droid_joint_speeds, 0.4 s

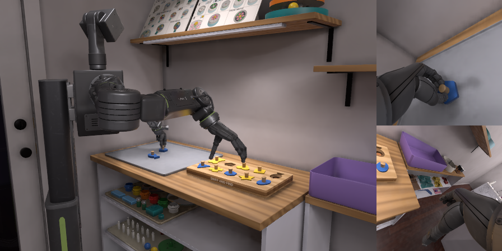R joints 113 97 -116 135 50 -77 74, 402 -399 218, 0 1 -100, 85 -52 0, 81, tips 13 -10 103, 18 89 104, 3 90 105, -11 90 102, -24 88 86. L joints 39 82 -71 100 33 -59 99, 432 517 40, 0 0 -100, -57 -82 1, 20, tips 12 -23 104, 20 -55 106, 5 -56 105, -8 -34 55, -18 -33 50. Torso joints 818. Base. Camera -11 -1197 480, 33 93 -18, 94 -34 -1

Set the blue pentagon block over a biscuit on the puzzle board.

[0.00, 0.00, 0.00, 0.00, 0.00, 0.00, 0.00, 0.00, 0.000, 0.000, 0.000, 0.000, 0.000, 0.000, 0.000, 0.000, 0.000, 0.000, 0.000, 0.000, 0.000, 0.000, 0.000, -0.01, -0.01, 0.00, -0.01, -0.01, 0.01, 0.01, 1.00, 0.002, -0.014, -0.007, -0.002, 0.004, -0.005, 0.000, 0.000, -0.004, 0.000, 0.000, -0.003, 0.001, 0.001, -0.003, 0.000, 0.000, 0.000, 0.000]
